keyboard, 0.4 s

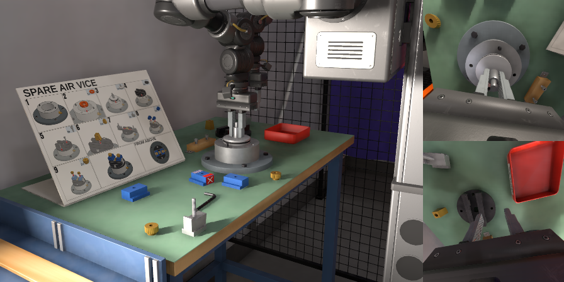R 131 317 1557, 0 100 0, 80 0 -60, 47. L 69 336 1270, 0 100 0, -83 0 56, 19. Base. Camera 427, 0 27 96, 100 2 0

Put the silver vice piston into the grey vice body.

L> f9 x19
